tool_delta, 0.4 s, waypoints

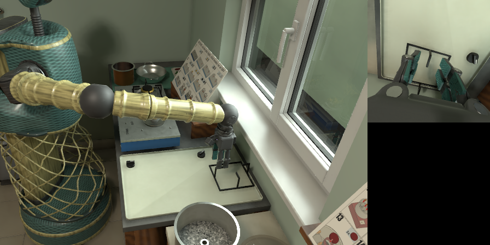R 203 898 1027, 1 100 1, -22 -1 98, 48. Base. Camera 1006, 3 57 82, 100 -5 0

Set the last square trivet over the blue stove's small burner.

R496500541500500500477
